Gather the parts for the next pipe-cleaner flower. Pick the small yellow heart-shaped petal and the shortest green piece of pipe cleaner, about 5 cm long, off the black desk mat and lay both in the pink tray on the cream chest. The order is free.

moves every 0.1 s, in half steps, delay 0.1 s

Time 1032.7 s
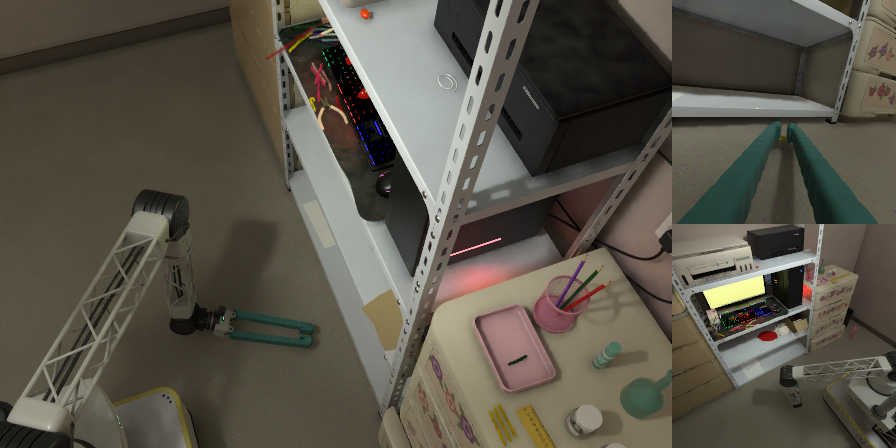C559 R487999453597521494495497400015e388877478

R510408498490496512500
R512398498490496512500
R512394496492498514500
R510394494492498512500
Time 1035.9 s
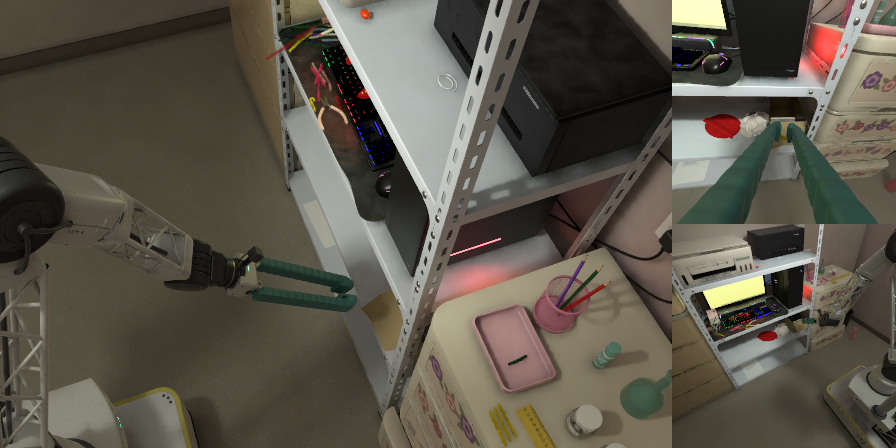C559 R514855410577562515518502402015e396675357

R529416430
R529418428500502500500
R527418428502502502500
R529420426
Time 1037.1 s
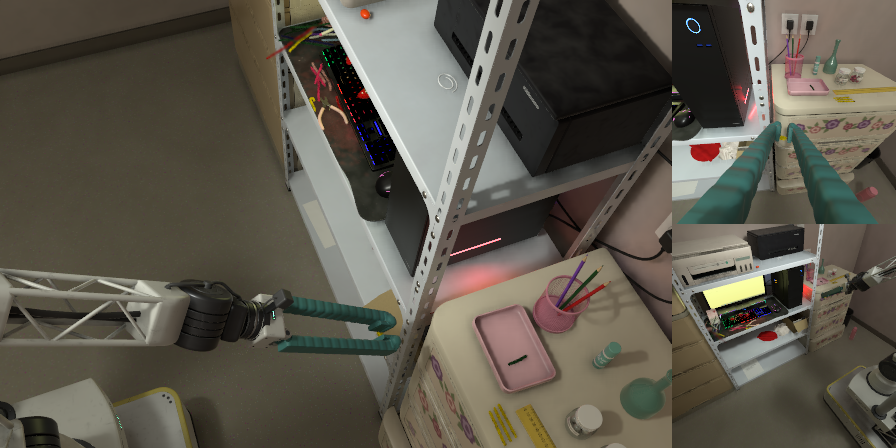C559 R532803364577561519519506402015e355663310

R559430439496500494500
R575442451496498494500
R590450465496494496500
R602468487494490498500
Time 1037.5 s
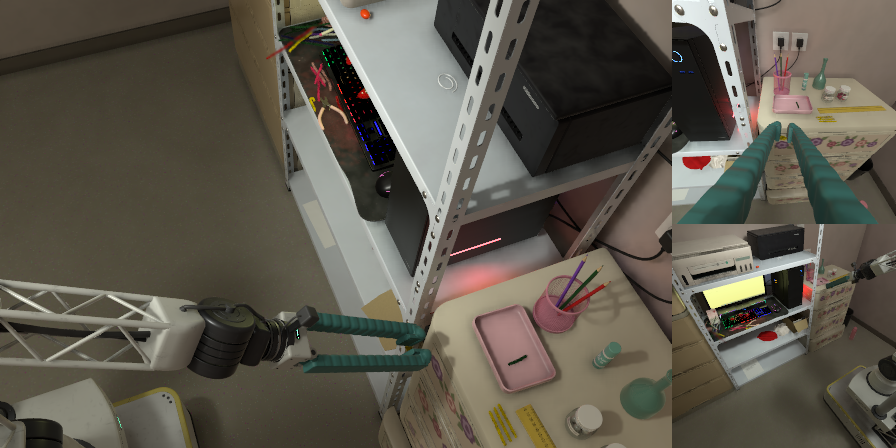C559 R546789352578560520522504403015e353663309

R608480504494488498500
R608496524496484498500
R603504537498480498500
R593508539498480498500
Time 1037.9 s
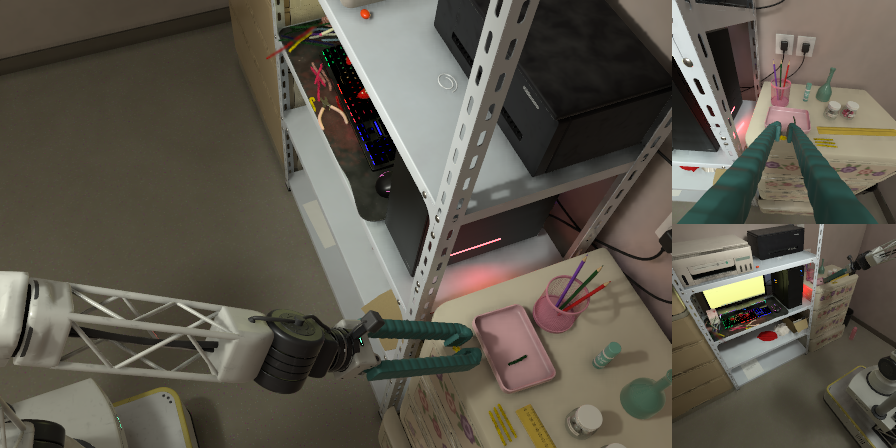C559 R565787353575561526531502405015e373664311

R579506537498484498500
R558506529500486498500
R540506521500490496500
R520502512502494496500
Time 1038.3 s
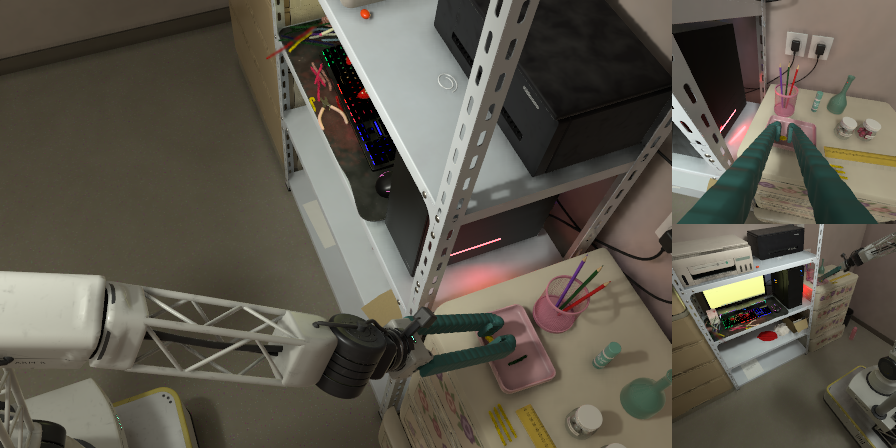C559 R583790360570563534544500410015e393668313

R508498506
hold
hold
hold
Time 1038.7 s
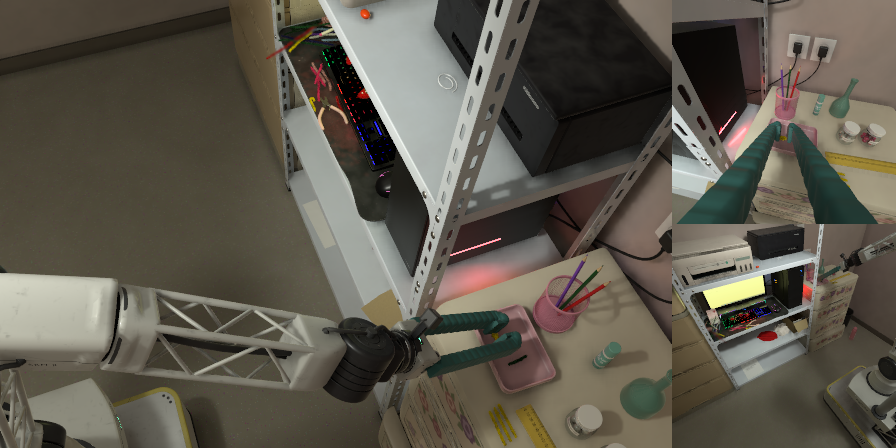C559 R585790361570562536546500411015e396669313

R510508506
R520516510
R524522512
R520518510
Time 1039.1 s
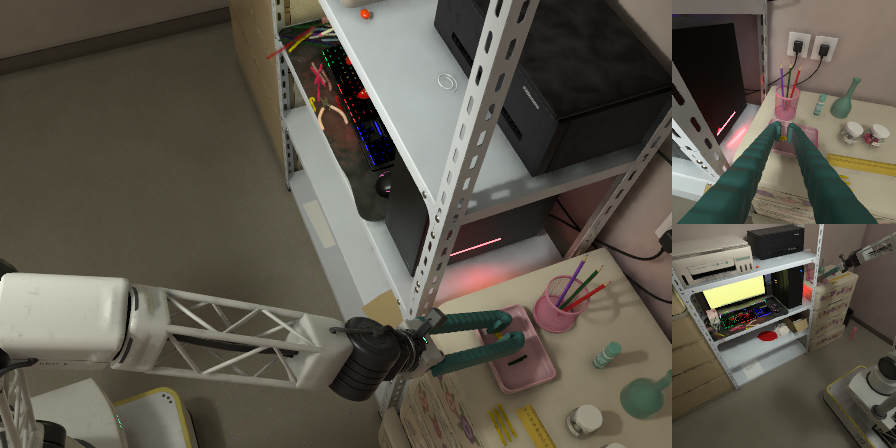C559 R587792363570562536545500411015e399669313

R514520508
R508516506
R502514504
R500516502500500500509
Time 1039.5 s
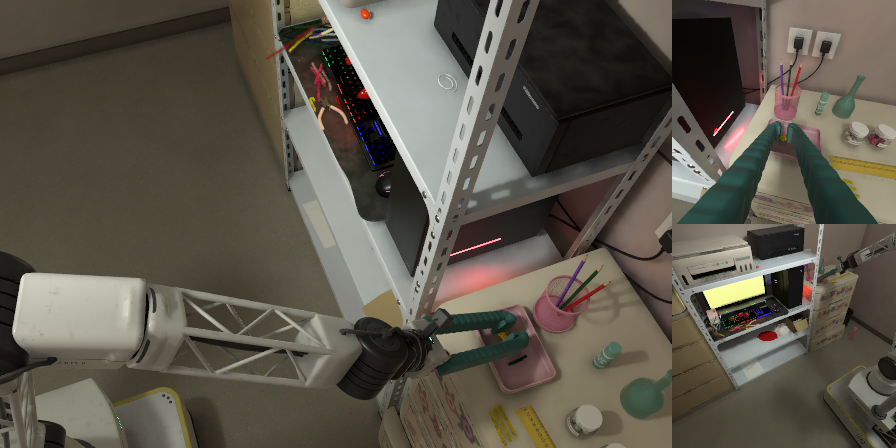C559 R590796364570562536545500411015e403671314

R500510500
hold
hold
hold
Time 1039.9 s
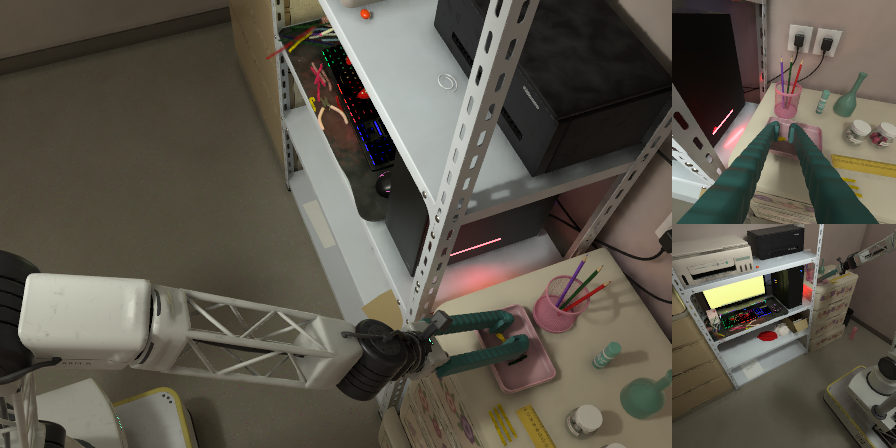C559 R590798364570562536545500411024e404671314

hold
R500500500500500500508
hold
hold
hold
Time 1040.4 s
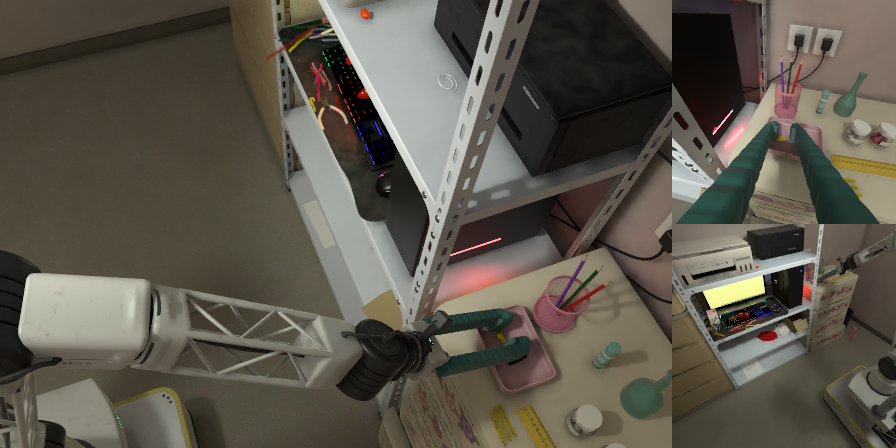C559 R590798364570562536545500411032e405671314

R498492500500500500495
R498482498
R492468496
R488460494500500500510
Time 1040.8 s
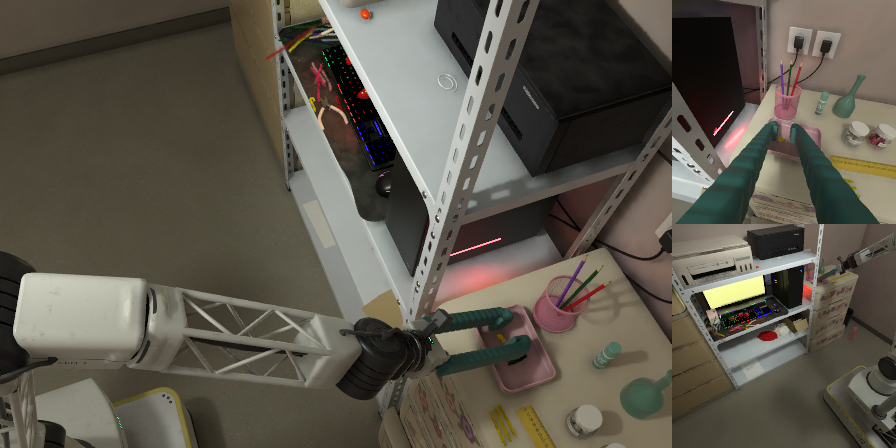C559 R590796364570562536545500411032e404671314

R476452488500500500509
R466454482
R452452475500500500527
R438450467
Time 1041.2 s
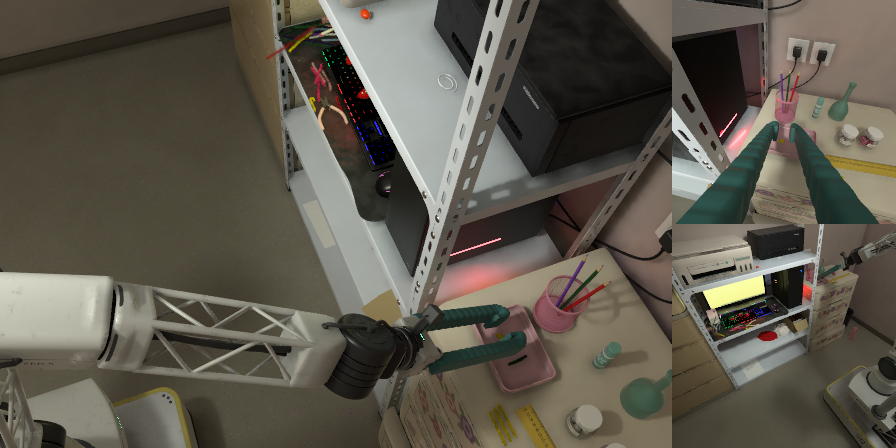C559 R584786361570561536545500411032e395668313

R431452465500500500529
R434456469
R446466473498500502524
R458470477
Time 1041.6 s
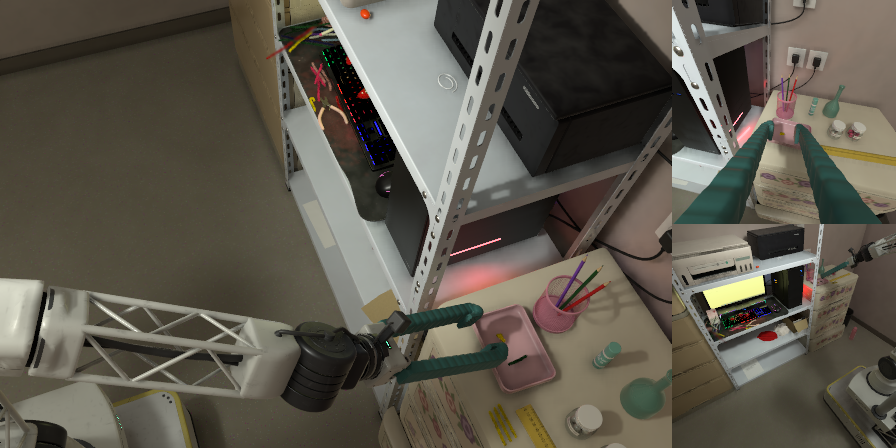C559 R570776354571561536545500411058e378665310

R474484486
R488492494
hold
hold
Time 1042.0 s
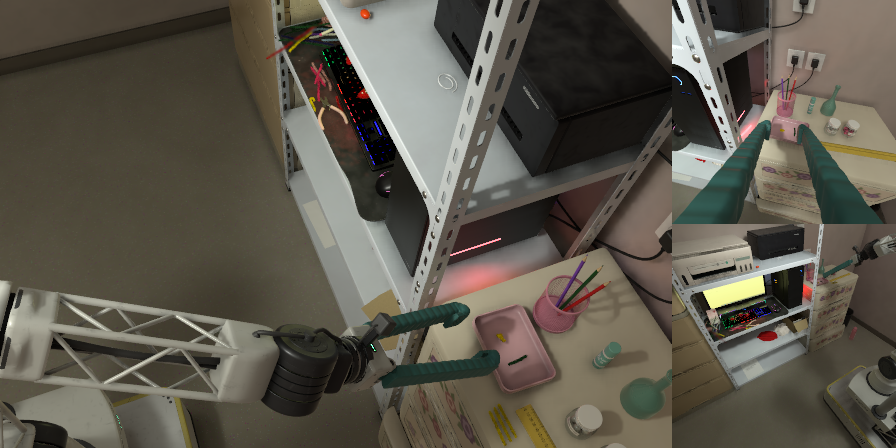C559 R566773352570561536545500411070e371664309

hold
hold
hold
hold
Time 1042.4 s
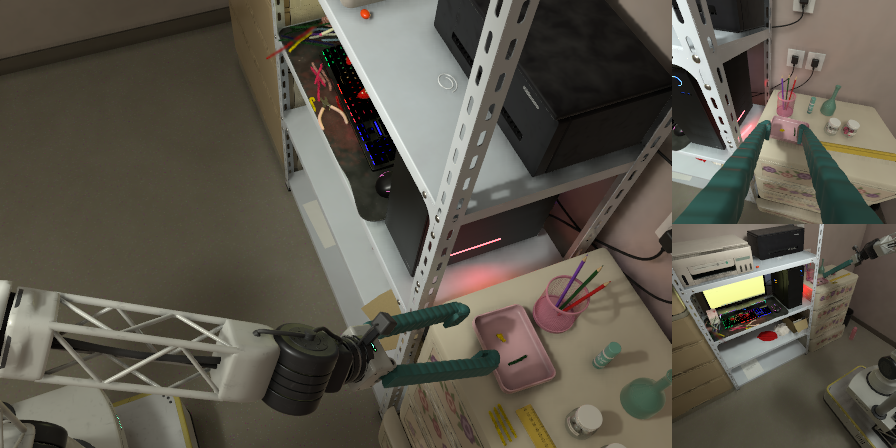C559 R566773352570562536545500411070e371664309

hold
hold
hold
hold
